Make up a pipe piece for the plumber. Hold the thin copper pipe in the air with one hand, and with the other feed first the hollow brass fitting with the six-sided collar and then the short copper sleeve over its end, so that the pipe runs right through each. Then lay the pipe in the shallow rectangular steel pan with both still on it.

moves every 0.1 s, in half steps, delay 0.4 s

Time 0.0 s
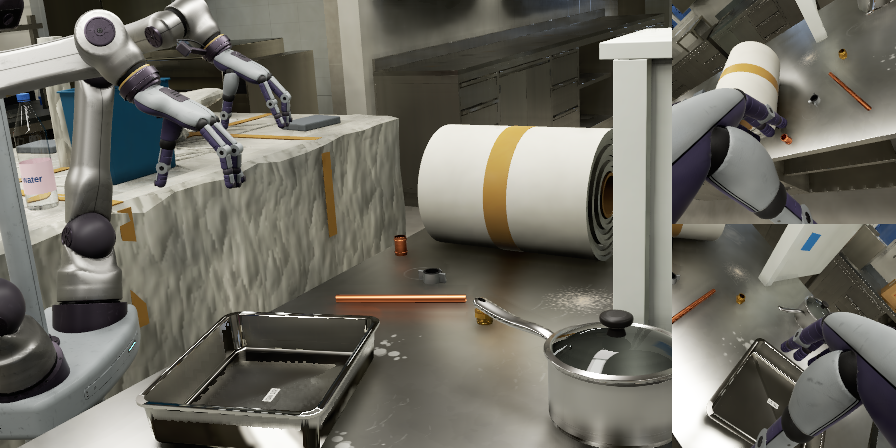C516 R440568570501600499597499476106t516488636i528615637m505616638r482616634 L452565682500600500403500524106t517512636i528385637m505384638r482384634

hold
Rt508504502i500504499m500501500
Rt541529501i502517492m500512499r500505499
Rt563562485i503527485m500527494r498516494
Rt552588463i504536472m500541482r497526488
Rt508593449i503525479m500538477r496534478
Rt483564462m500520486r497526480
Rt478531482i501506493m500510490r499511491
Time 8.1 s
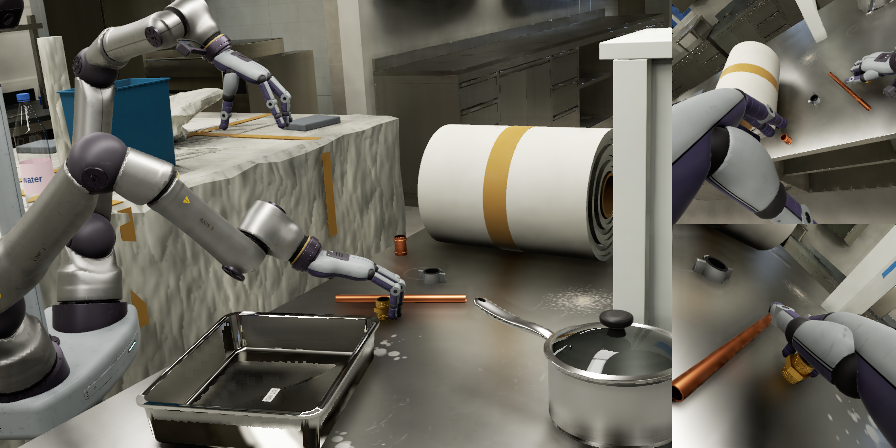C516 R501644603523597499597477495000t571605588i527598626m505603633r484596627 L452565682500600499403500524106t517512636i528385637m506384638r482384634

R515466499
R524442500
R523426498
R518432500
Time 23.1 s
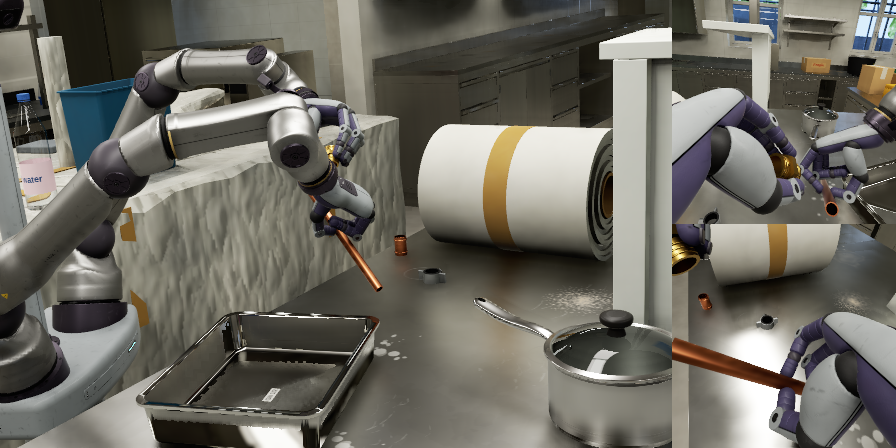C516 R490606602474587543595516525000t517538613i524563615m506532579r489528570 L490574628496569428410528532023t516472637i524434637m506431638r487436634

R480490476507528519500 L484498472498502501500
R482494482508524516500 L492510475
R487494486505516511500 L496516478
R491496491503510505500 L499516483
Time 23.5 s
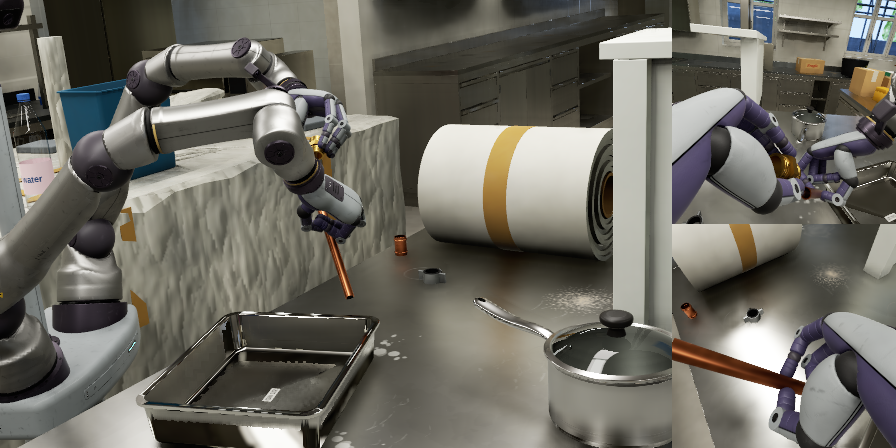C516 R486603598472579555595529506000t517538613i524563615m505532579r489528570 L484568622493568427410527534023t516472637i524434637m505431638r487436634

L501512488
L501506493
hold
R500500500
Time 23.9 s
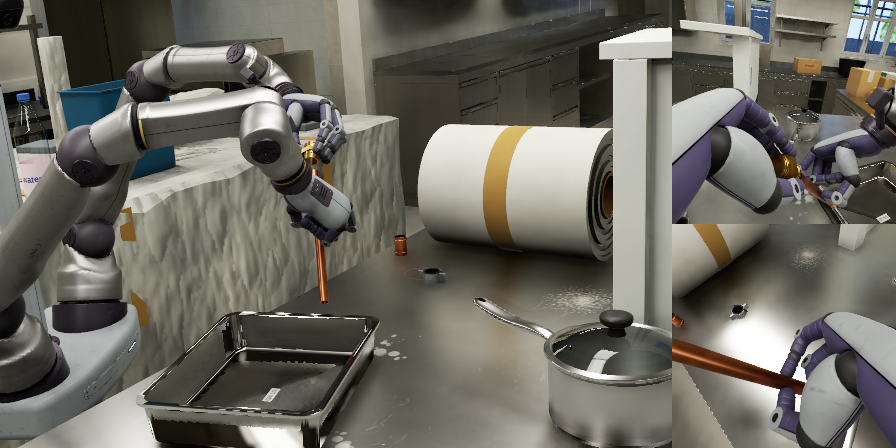C516 R482601594474573563592539493000t517538613i524563615m505532579r489528570 L483571616492568427410526534023t516472637i524434637m505431638r487436634

R500500500501500502500
R500500500
hold
L500502500502498499500
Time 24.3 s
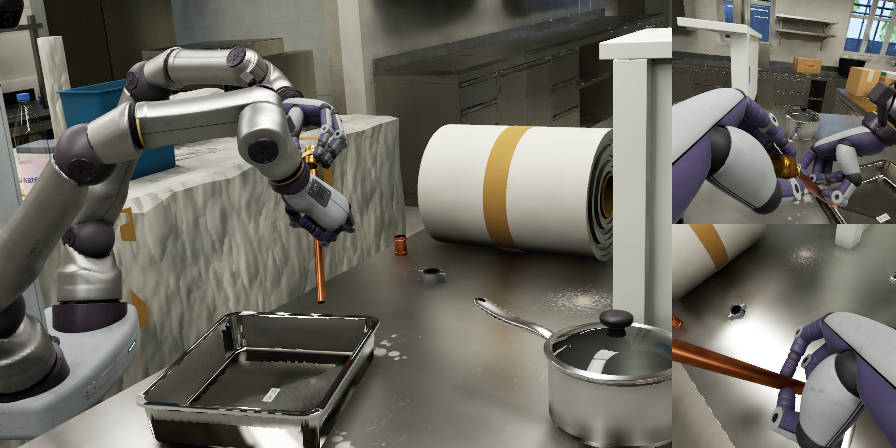C516 R482601594474573563592539492000t517538613i524563615m506532579r489528570 L483572615492568427410527534023t516472637i524434637m505431638r487436634

L500502496506494495500t501490498m500506497
L499500489512492492500
L498500487515492489500
L499504489511494490500
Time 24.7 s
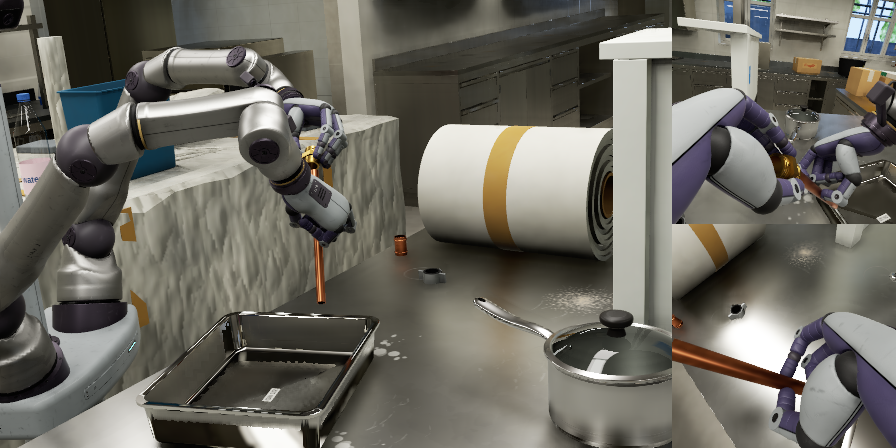C516 R482601594474573563591540492000t517538613i524563615m506532579r489528570 L483572615492568427410527534023t516472637i524434637m506431638r487436634

L499506489
L499510489
L499512489
L499508494
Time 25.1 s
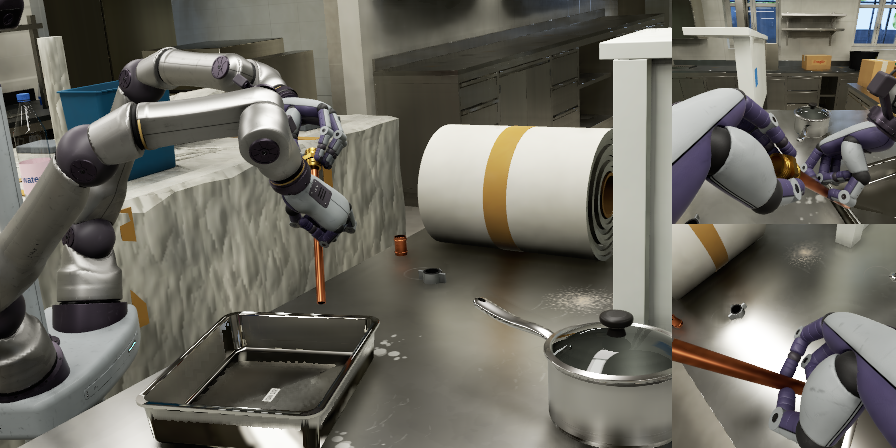C516 R482601594474573563591540492000t517538613i524563615m506532579r489528570 L483573613501574433410530531023t517472637i524434637m506431638r487436634

hold
L500500500
hold
hold
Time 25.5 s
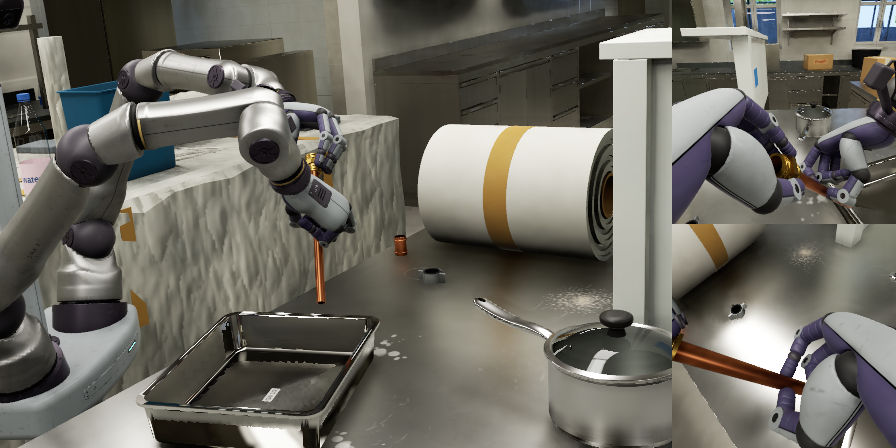C516 R482601594474573563591540492000t517538613i524563615m506532579r489528570 L483575611502575434410530531023t517472637i524434637m505431638r487436634

L500508491
L501520479
L500530471
L500536467
L498542463
L498544463
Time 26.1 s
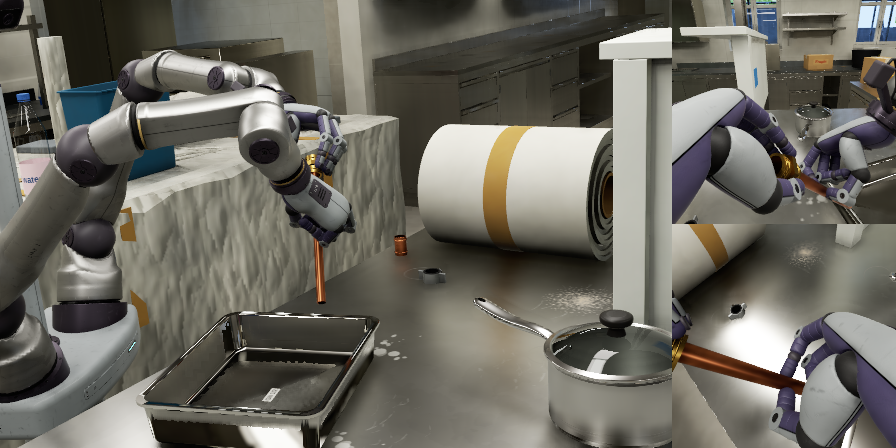C516 R482601594474573563591540492000t517538613i524563615m505532579r489528570 L483576611502575433410530531023t517472637i524434637m505431638r487436634

L498538468
L500532473t501492499i500503499m500504499
L499518485t500497500i500501500m500501500
Lt500501500i500499500m500499500r500499500
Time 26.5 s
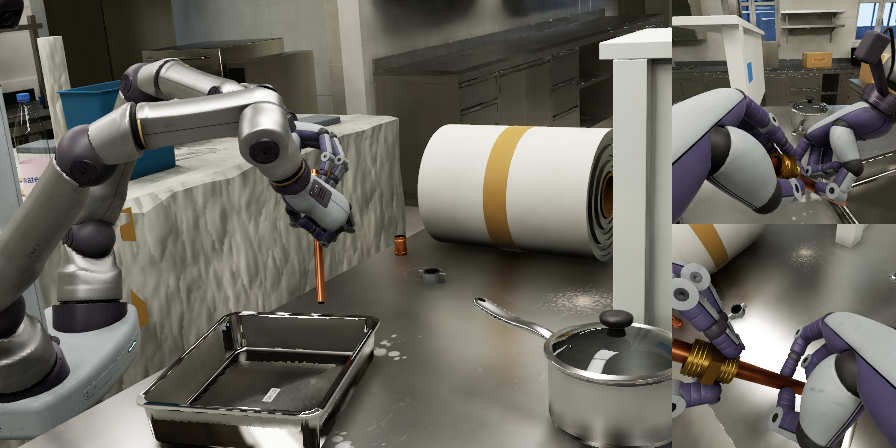C516 R482601594474573563591540492000t517538613i524563615m506532579r489528570 L483583603502575434410530531023t517472637i524434637m505431638r487436634

Li500499500r500498500
Lt500502500i500498500m500498500r500497500
Lt500502500i500497500m500498500r500497500
Lt500505499i501492500m500493499r499493500
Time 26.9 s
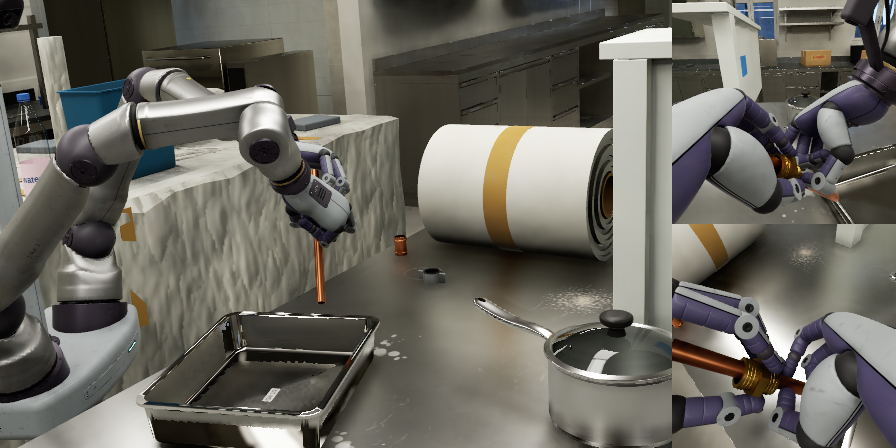C516 R482601594474573563591540492000t517538613i524563615m506532579r489528570 L483590598502575434410530531025t517473637i524433638m505431638r487436634

L500500500t500509499i501487500m500492499r499484500
Lt500506500i501488501m500489500
Lt500502500m500493500r499490500
Li500497500r500495500
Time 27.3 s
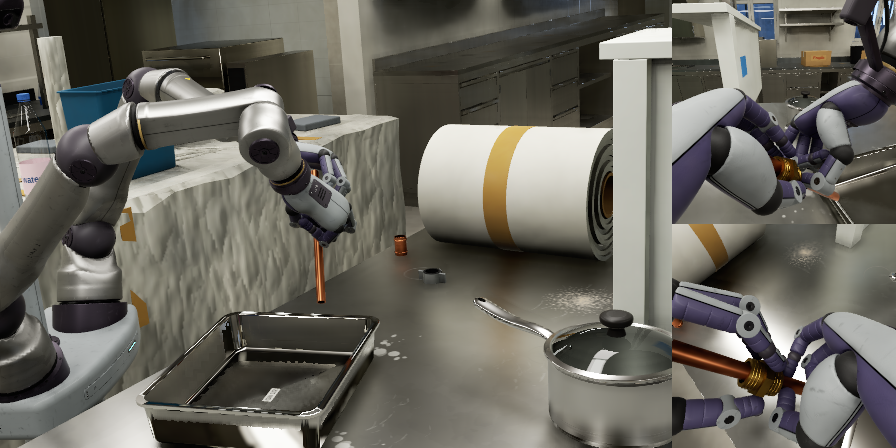C516 R482601594474573563591540492000t517538613i524563615m505532579r489528570 L483590598502575433410530531030t516475637i524430638m505428638r487433634

hold
hold
hold
L502486513
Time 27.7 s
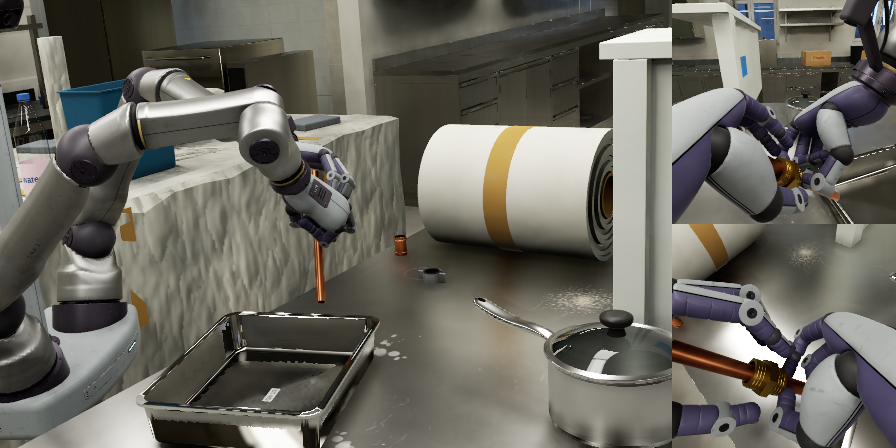C516 R482601594474573563591540492000t517538613i524563615m506532579r489528570 L483590598502575433410530531049t516482637i525417638m506416638r485417634

L502468528
L502446546
L502432559t500498500i500502500m500502500r500502500
L506434573503494501500t500495500m500501500
L511450579506488504500t500498500m500502500
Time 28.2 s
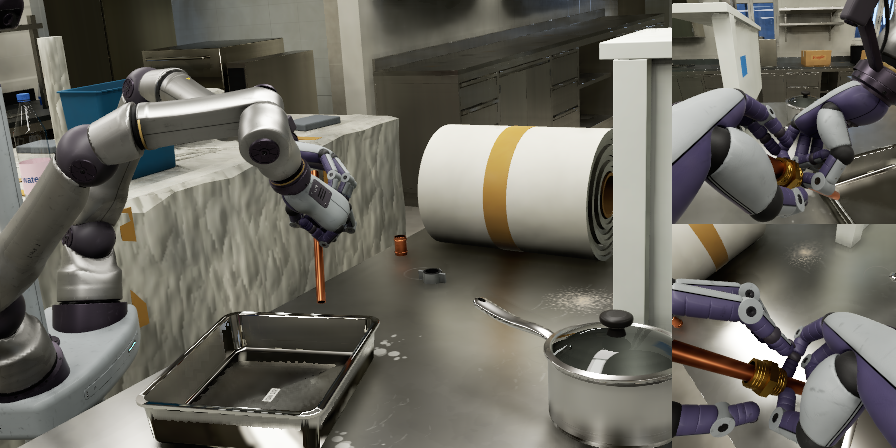C516 R482601594474573563591540492000t517538613i524563615m506532579r489528570 L483589599502575434410530531049t516481637i525417638m506416638r485415634

L518486575511480508500t500497500i500502500m500501500
L527520569514472511500t500501500i500500501
L529538566514470511500i500499500
L531544565514468511500i500499500
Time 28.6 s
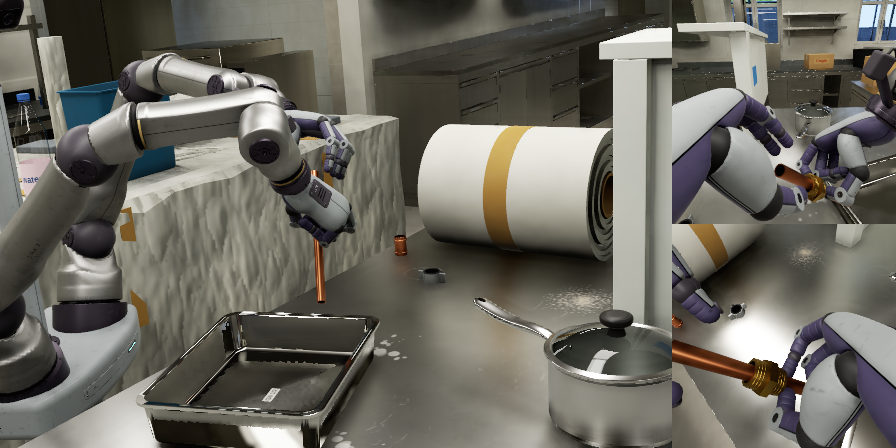C516 R482601594474573563591540492000t517538613i524563615m506532579r489528570 L484576611503575434409530529045t516479637i525418638m506417638r485416634

L530544563516468510500
L529544561516468510500
L529544561516468510500
L532546562514468511500
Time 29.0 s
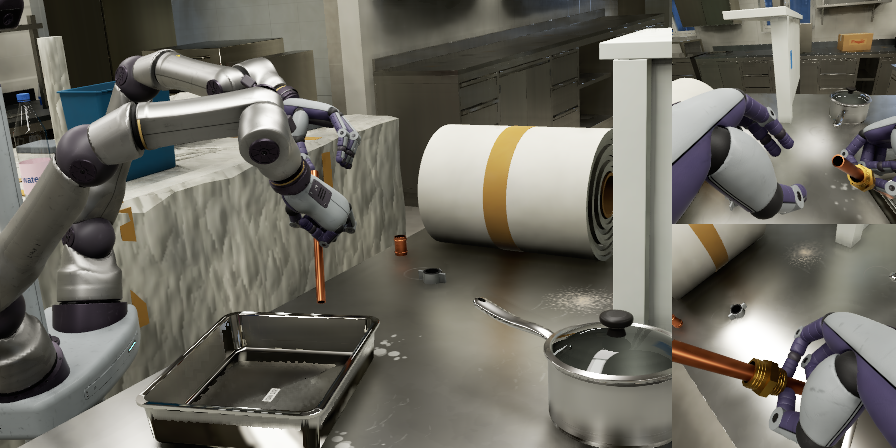C516 R482601594474573563591540492000t517538613i524563615m506532579r489528570 L489578627509581442403521514044t516478637i525418638m505418638r485417634

L532544562514468511500
L532544562517468512500
L531544560517468512500
L532544562514468511500
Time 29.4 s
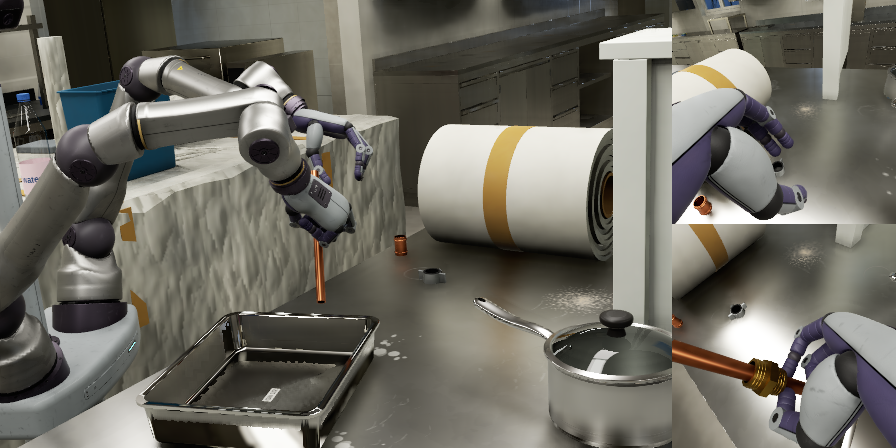C516 R482601594474573563591540492000t517538613i524563615m505532579r489528570 L496588642514588454401512492045t516479637i525418638m505418638r485417634

L532544562516468510500
L532544562516468510500
L531544560516470510500
L532544562517468512500
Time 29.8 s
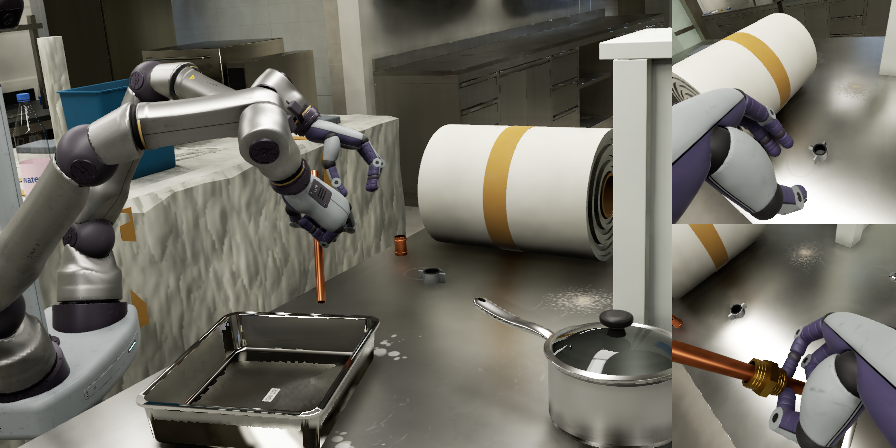C516 R482601594474573563591540492000t517538613i524563615m505532579r489528570 L504599658515594470406505467045t516479637i525418638m506418638r485417634

L532544562517468512500
L534546561514468511500
L537550558513470509500
L538554551513474509500
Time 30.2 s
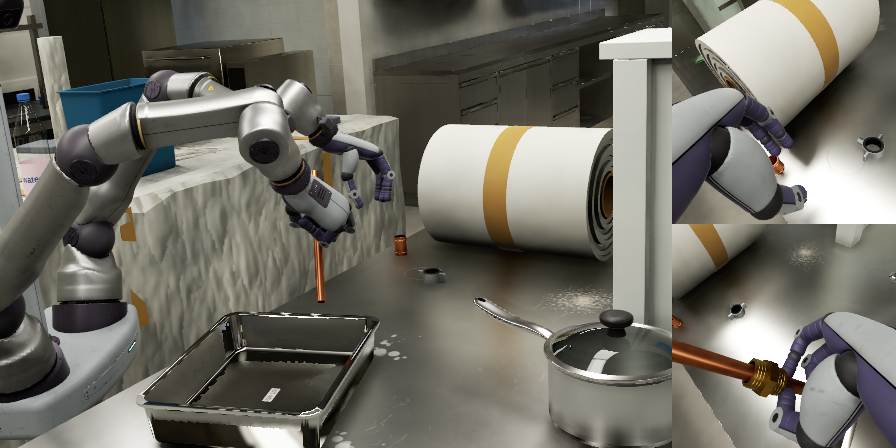C516 R482601594474573563591540492000t517538613i524563615m505532579r489528570 L510608671514597482415502448045t516479637i525418638m505418638r485417634

L530550530509484505500
L525542510
L513522500502500499500
hold
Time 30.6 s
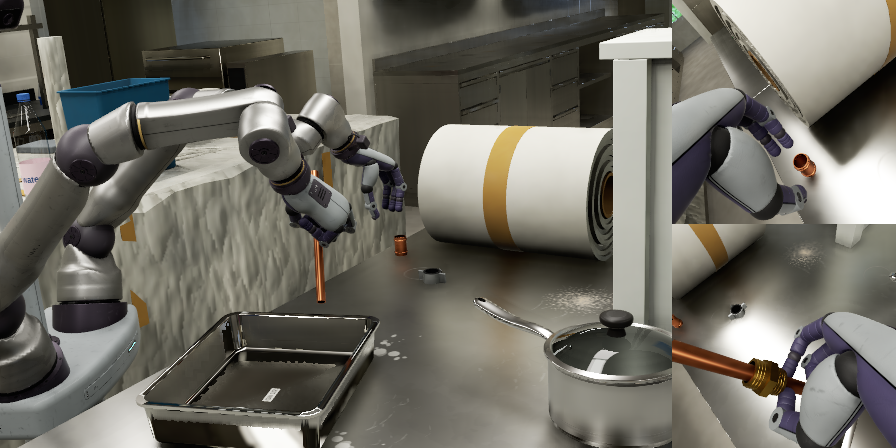C516 R482601594474573563591540492000t517538613i524563615m505532579r489528570 L518619686507600496431502428045t516479637i525418638m506418638r485417634

hold
hold
L503512501
L504524503
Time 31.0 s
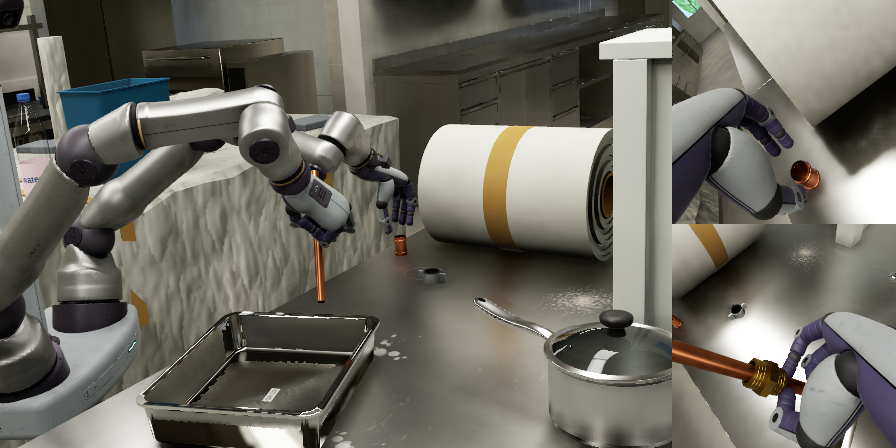C516 R482601594474573563591540492000t517538613i524563615m505532579r489528570 L522626689505600499434503425045t516479637i525418638m506418638r485417634

L504530503
L501530502
L500530500
L499528498
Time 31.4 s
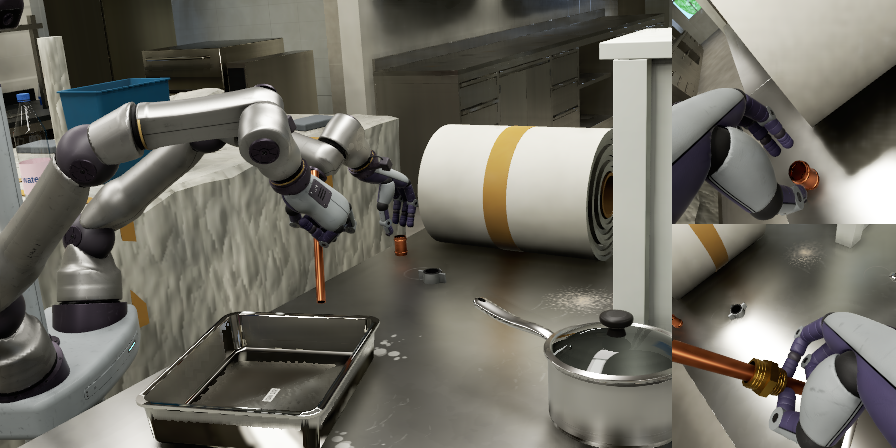C516 R482601594474573563591540492000t517538613i524563615m505532579r489528570 L522628689505600500434503425045t516479637i525418638m505418638r485417634

Ri500493496 L499526498
L498524501
L501514502
hold
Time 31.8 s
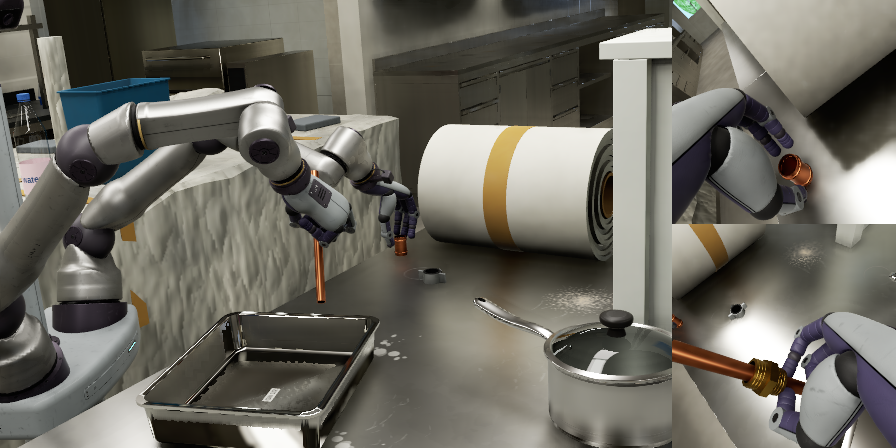C516 R482601594474573563591540492000t517538613i524563615m505532579r489528570 L523634690505600500434503425045t516479637i525418638m505418638r485417634

hold
Lt500498500i500503500m500502500r500504500
Lt500495500i499506500m500505500r501506500
Lr501506500
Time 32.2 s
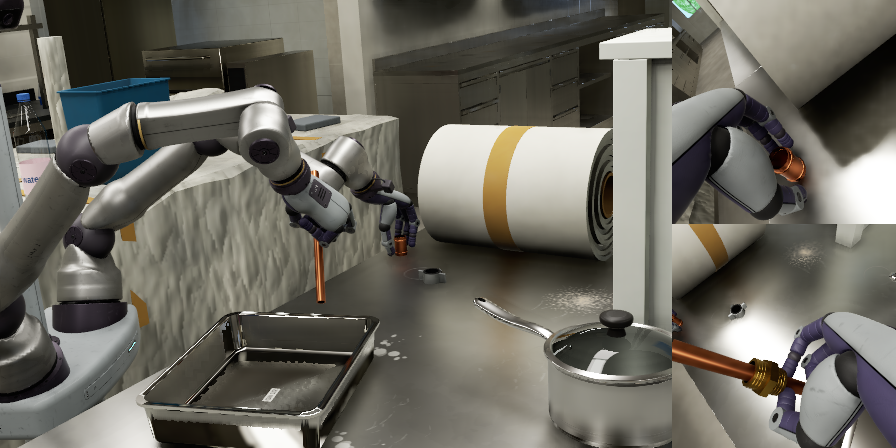C516 R482601594474573563591540492000t517538613i524563615m505532579r489528570 L523638690505600500434503425045t516479637i525418638m506418638r485417634

Lt500496500i499506500m500505500r501506500
Lt500497500i499506500m500504500r501506500
Lt500496500i499506500m500504500r501506500
Lt500496500i499506500m500504500r501506500
Lt500496500i499506500m500504500r501506500
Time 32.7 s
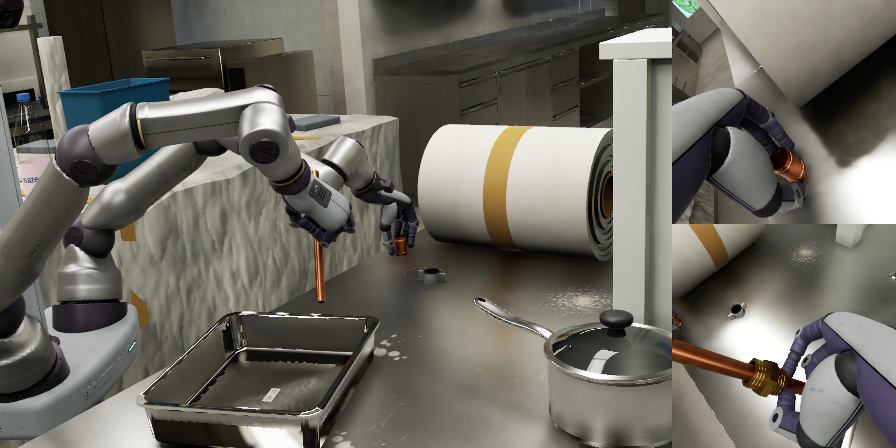C516 R482601594474573563591540492000t517538613i524563615m506532579r489528570 L523638690505600500434503425035t516475637i525424638m505423638r486423634

Lt500501500i500501499m500504500r501506500
Li500500499m500504500r501506500
Lm500504500r501506500
Lm500504500r501506499
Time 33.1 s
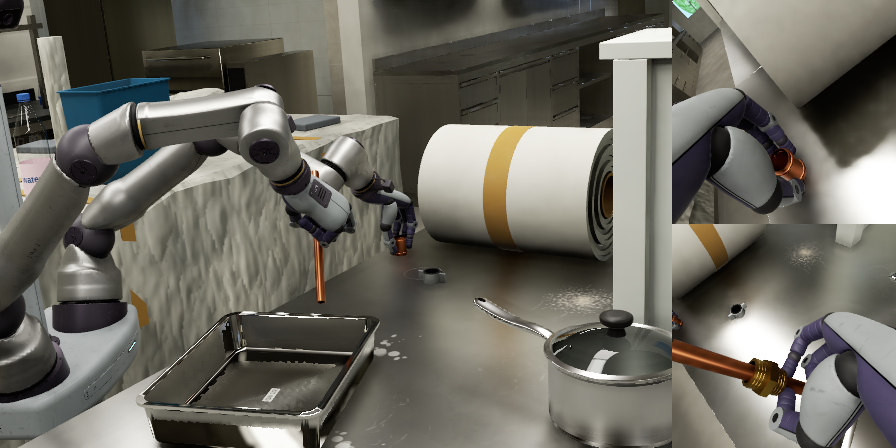C516 R482601594474573563591540492000t517538613i524563615m506532579r489528570 L523638690505600500434503425027t516472637i524430638m505427638r487430634

Lt500498500m500499500r500503500
Lt501491498i500504499m500501499r500496500
Lt501486497i499506498m500502498
Li499507498m500504498
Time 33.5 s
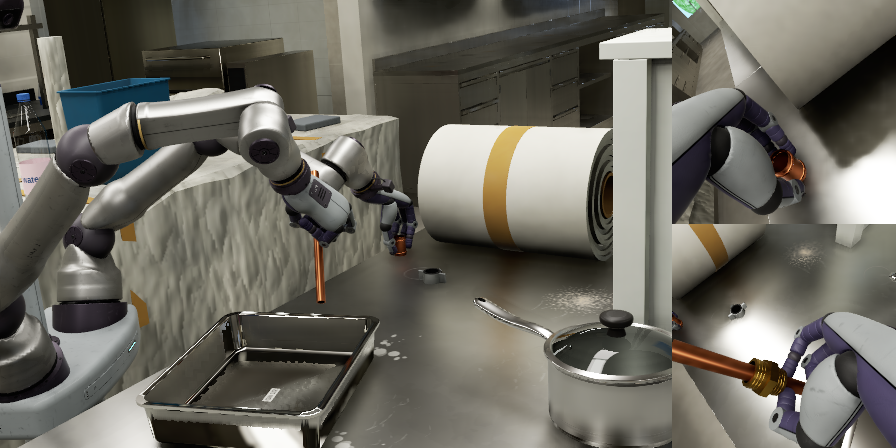C516 R482601594474573563591540492000t517538613i524563615m506532579r489528570 L523638690505600500434503425025t516473637i524430638m505432638r487438634

Li499508498m500505499
Lt501488498
hold
Lt501487497m500505498r500501500
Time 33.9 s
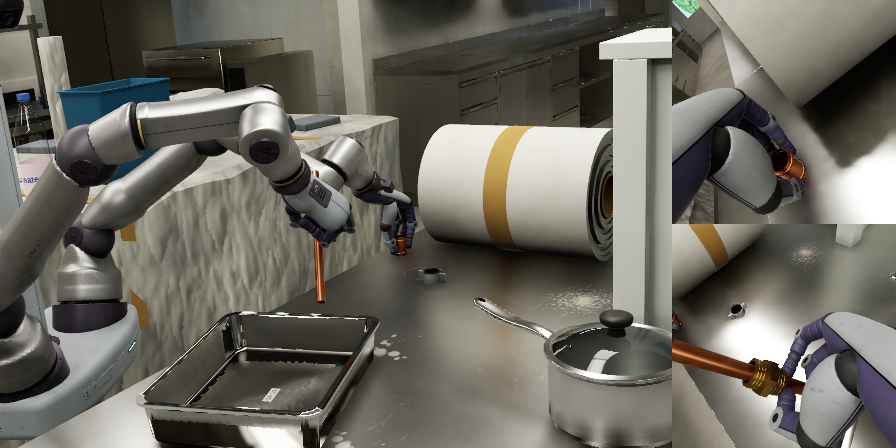C516 R482601594474573563591540492000t517538613i524563615m506532579r489528570 L523638690505600500434503425022t516470636i524431638m506432637r487437634

hold
L500498500
L497482499t501488497
L496460500
L490434498
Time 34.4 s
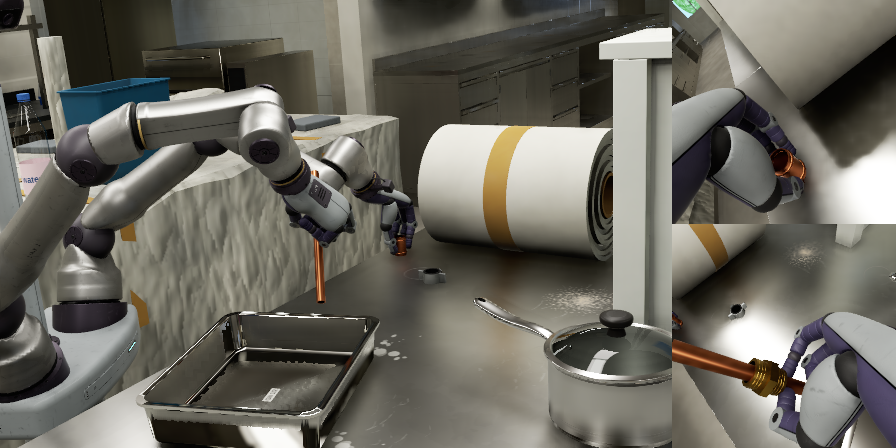C516 R482601594474573563591540492000t517538613i524563615m505532579r489528570 L523638690505600500434503425022t516470637i524431638m505433638r487437634

L485416492497504499500t501489497m500504498
L476416474493514495500
L471430458487524491500
L466444448484528490500
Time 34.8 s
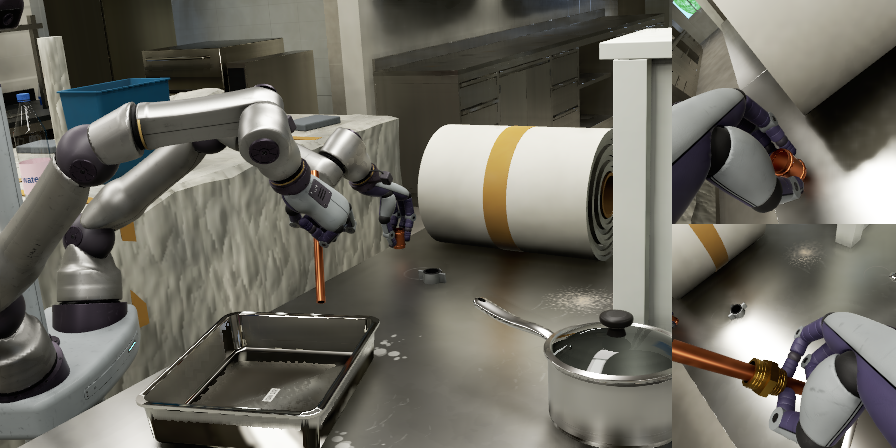C516 R482601594474573563591540492000t517538613i524563615m505532579r489528570 L521631689505600500434503425022t516470637i524431638m506433638r487437634

L465450446484530490500
L465452446483532488500
L466452448483530488500
L468452447482530491500
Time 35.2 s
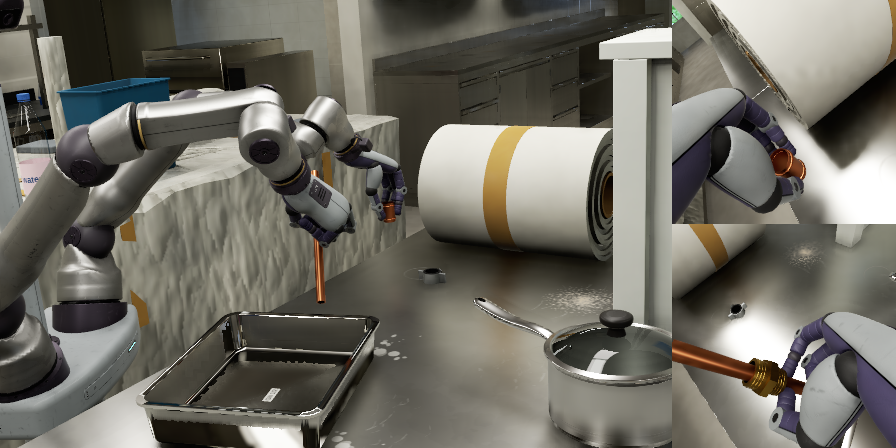C516 R482601594474573563591540492000t517538613i524563615m505532579r489528570 L516615681511599490424502435022t516470637i524431638m505433638r487437634

L468452447482530491500
L468452447483530488500
L467454445483532488500
L468454447483532488500
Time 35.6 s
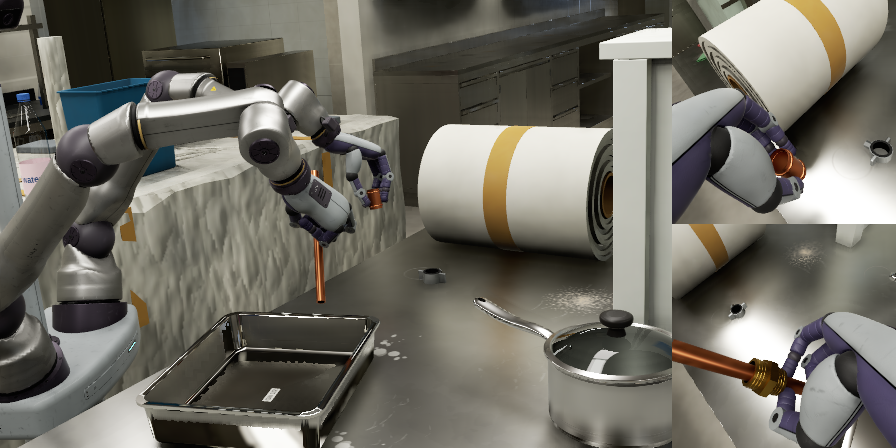C516 R482601594474573563591540492000t517538613i524563615m505532579r489528570 L509606670515596478412503452022t516470637i524431638m505433638r487437634

L468454447481530489500
L470454448482530491500
L470454446484530490500
L470452446483530488500
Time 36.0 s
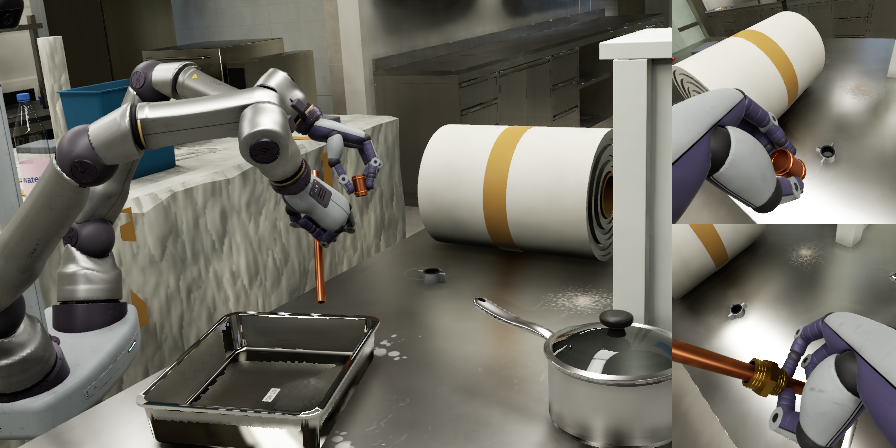C516 R482601594474573563591540492000t517538613i524563615m506532579r489528570 L503595657516591463404506473022t516470637i524431638m505433638r487437634

L470454446483530488500
L470454448483530488500
L470456446484530490500
L470456446484530490500
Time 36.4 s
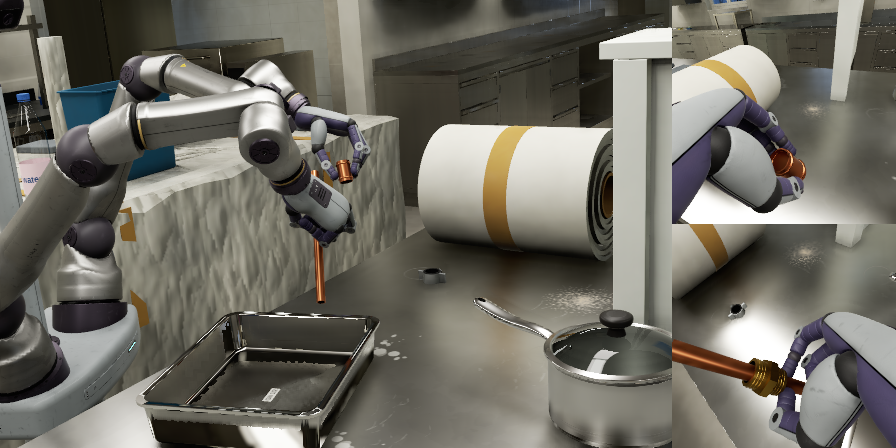C516 R482601594474573563591540492000t517538613i524563615m506532579r489528570 L496585645514585449401512494022t516470637i524431638m505433638r487437634

L471458443484530490500
L475470443487528491500
L480488443488522493500
L487510455492512497500
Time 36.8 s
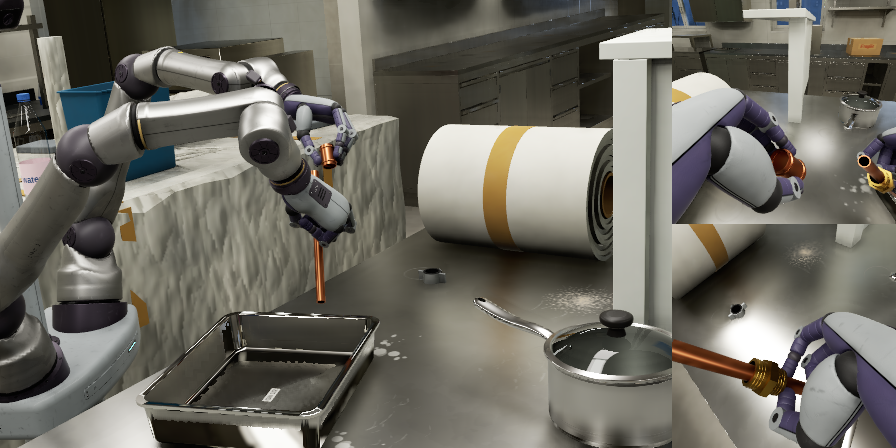C516 R482601594474573563591540492000t517538613i524563615m505532579r489528570 L488573631507576435404523517022t516470637i524431638m506433638r487437634

L494520469497504499500
L499518483500502500500
hold
hold
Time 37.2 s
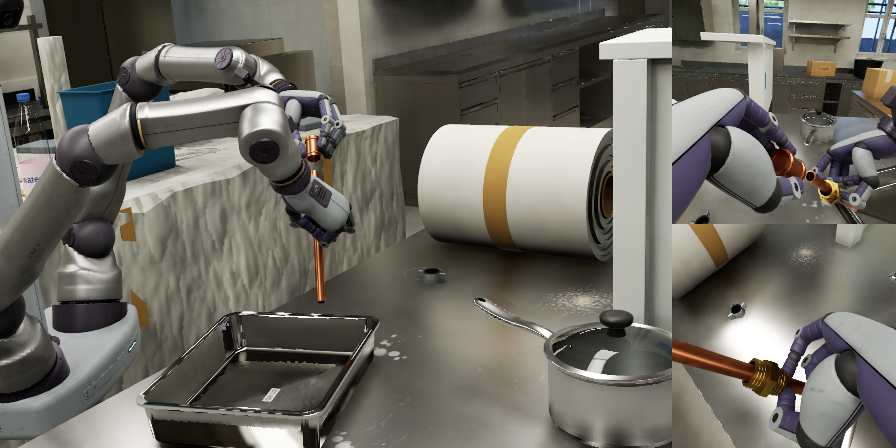C516 R482601594474573563591540492000t517538613i524563615m506532579r489528570 L483570619501569428409531529022t516470637i524431638m505433638r487437634

hold
L505504496498500501500
L506510490495502503500
L504512489
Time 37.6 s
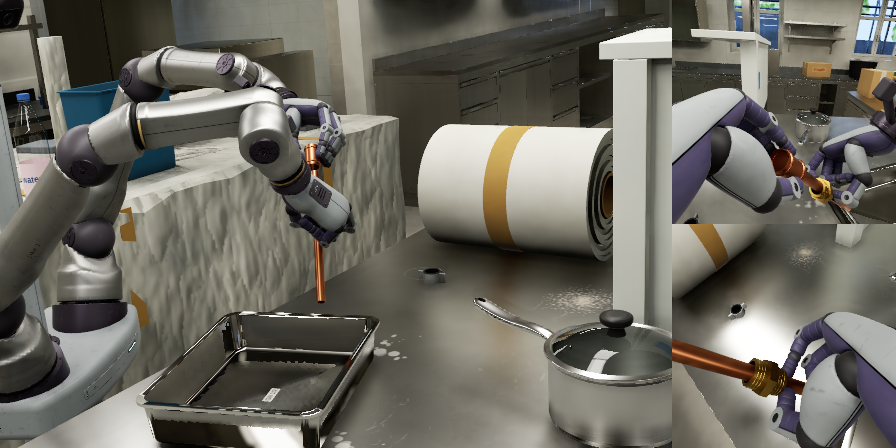C516 R482601594474573563591540492000t517538613i524563615m506532579r489528570 L483572617500569428410531530022t516470637i524431638m506433638r487437634

L501508493
L500510491
L500510491
hold
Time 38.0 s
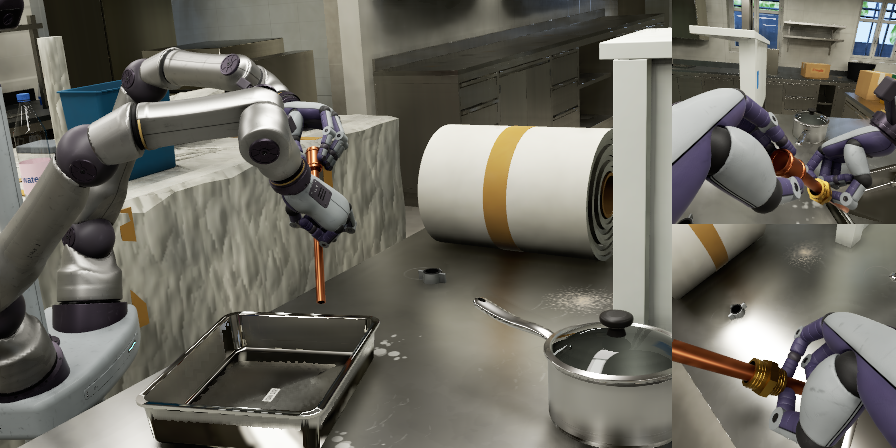C516 R482601594474573563591540492000t517538613i524563615m505532579r489528570 L484574615499568426409530530022t516470637i524431638m506433638r487437634

hold
hold
L498508492
L499520483
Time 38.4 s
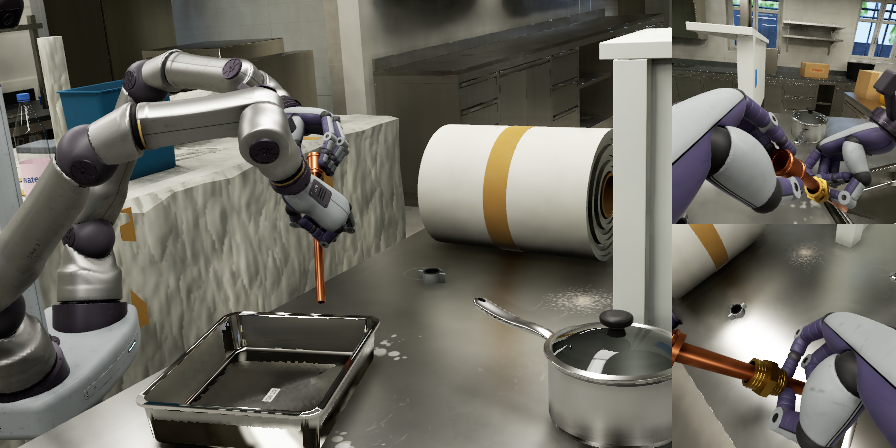C516 R482601594474573563591540492000t517538613i524563615m505532579r489528570 L484575614499568426409530530022t516470637i524431638m505433638r487437634

L499530474
L499534470
L501534469
L500528473t500492498i500505498
L499518485t500497500i500502500m500501500
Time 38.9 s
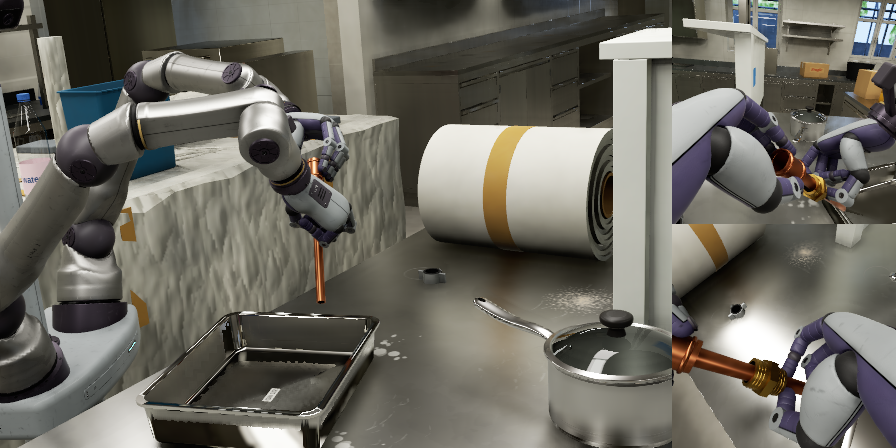C516 R482601594474573563591540492000t517538613i524563615m505532579r489528570 L484579611499568426409530530022t516470637i524431638m505433638r487437634

Lt500501500i500499500m500499500r500499500
Li500498500m500498500r500498500
Lt500501500i500498500m500498500r500497500
Lt500502500i500498500m500498500r500497500
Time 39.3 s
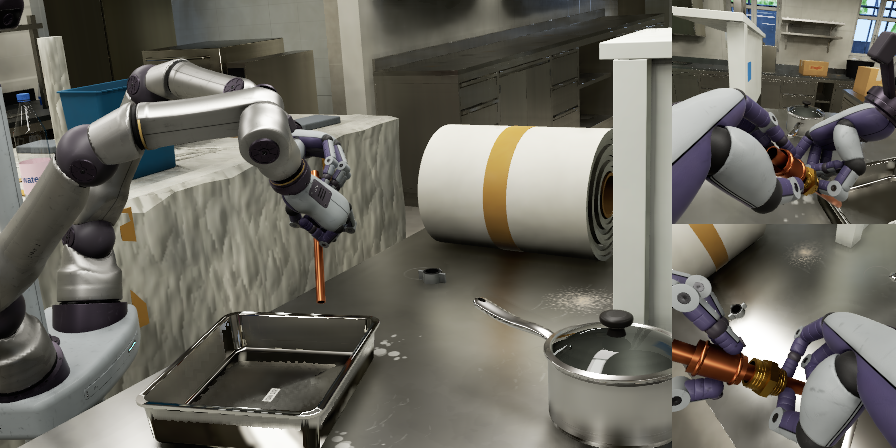C516 R482601594474573563591540492000t517538613i524563615m505532579r489528570 L484585605499568427409530530023t516471637i524431638m506433638r487437634

Lt501505500i501494500m500493500r499493500
Lt501507500i501491500m500489500r499492499
Lr499487500
Lt500501500m500496500r499490500
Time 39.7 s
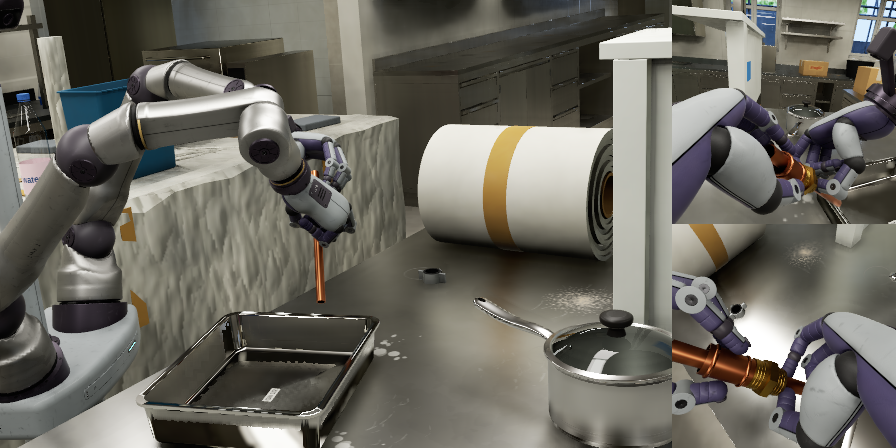C516 R482601594474573563591540492000t517538613i524563615m505532579r489528570 L484585605499568426409530530027t516473637i524429638m506430638r487434634

hold
hold
hold
hold
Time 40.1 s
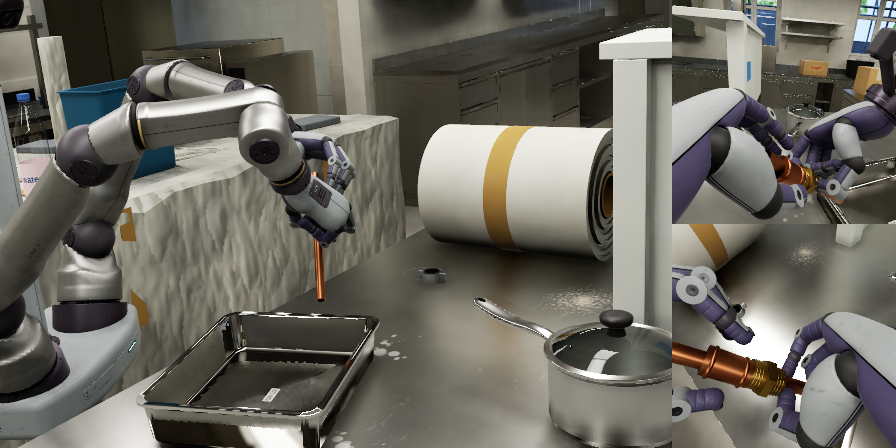C516 R482601594474573563591540492000t517538613i524563615m505532579r489528570 L484585605499568426409530530043t517479637i525420638m505419638r486421634

Rt501506495i499491495 L501488511
L500474524
L501454539
R498500496 L501444553
R494502483496500497500 L498444570
R487504464495498494500 L495456578
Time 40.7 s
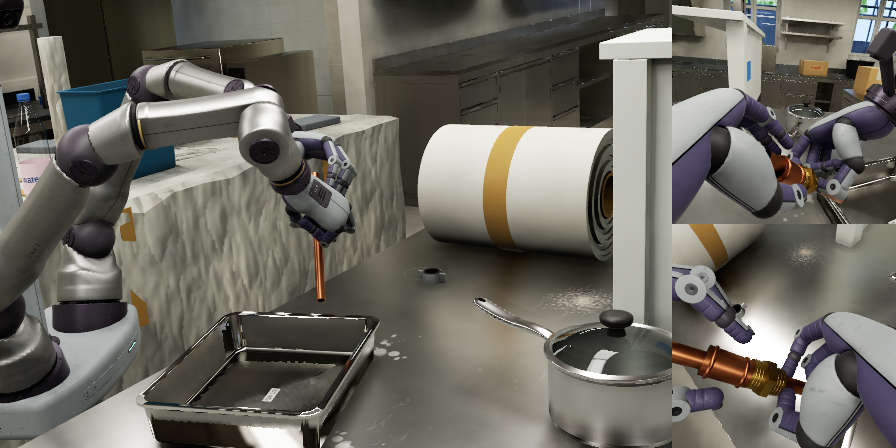C516 R482601594474573563591540492000t517538613i524563615m505532579r489528570 L484584606498568426409530530042t517478637i525420638m505419638r486419634

R480506441492496493500 L491468582
R474510422491496491500 L489484579
R468512411488496488500 L491492564
R468512409488496488500 L494496543
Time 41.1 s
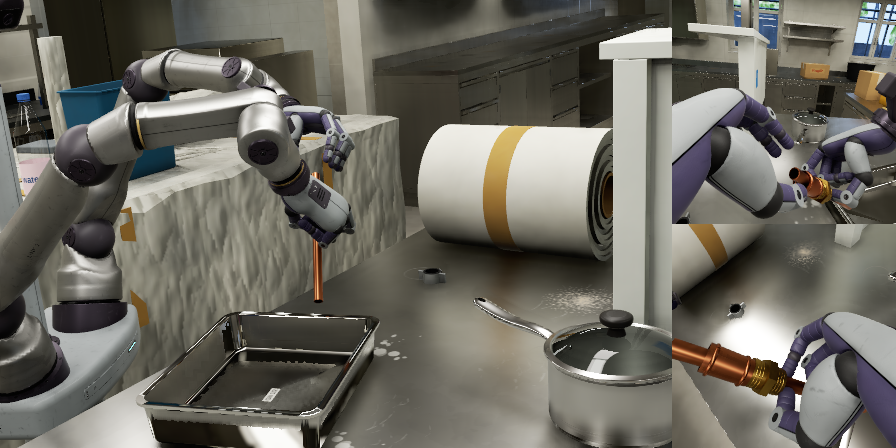C516 R482602592474574562592539492000t517538613i524563615m505532579r489528570 L484574617499568426409530529042t517478637i525420638m505419638r486419634

R468514406488496488500 L498498523
R468514409488496488500
R467512407486496489500 L500500500
R468512409486496489500
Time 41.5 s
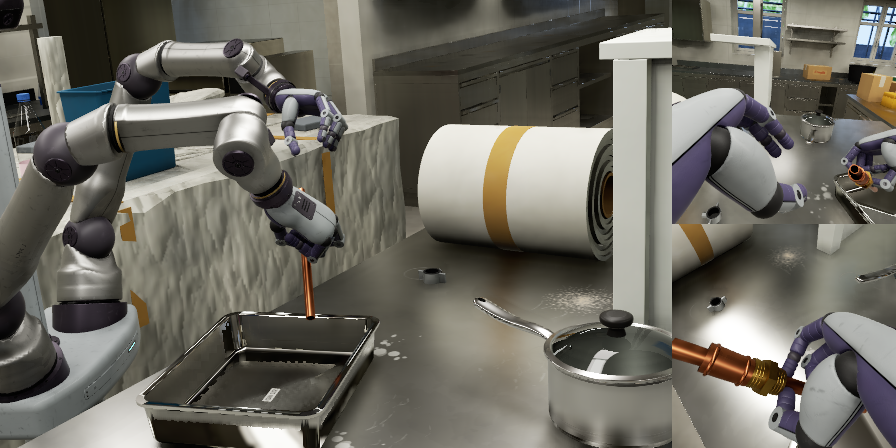C516 R475604574479581555595531492000t517538613i524563615m505532579r489528570 L481569635499568426410531529042t517478637i525420638m505419638r486419634

R469514413488496488500
R471512416488496488500
R476508432489498492500
R483506455493498495500
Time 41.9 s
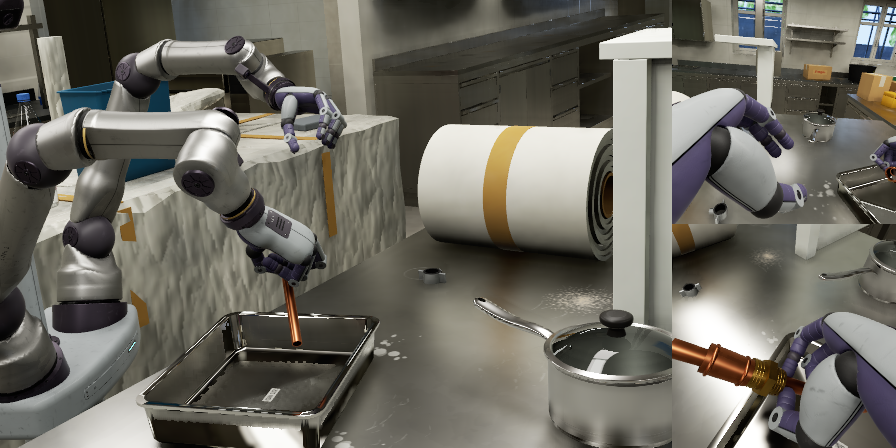C516 R469608553485587547597521492000t517538613i524563615m506532579r489528570 L481569636499568426409531530042t517478637i525420638m506419638r486419634

R491504477
R498500492
hold
hold
